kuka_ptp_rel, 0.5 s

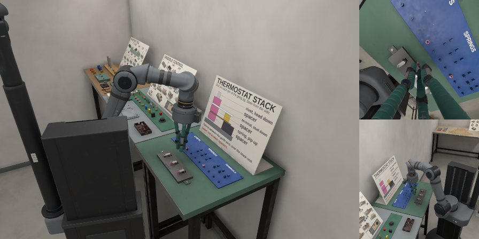R joints 0 100 18 86 -33 98 27, 142 -322 61, -4 10 -99, 39 -92 -11, 13. Torso joints 585. Base. Camera -784 -145 713, 86 -16 -48, -19 -98 -1

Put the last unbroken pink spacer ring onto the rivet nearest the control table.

PTP_REL {A1 -7.42, A2 5.49, A3 -0.53, A4 1.85, A5 -3.56, A6 4.13, A7 38.68}
GRIP(0.0)
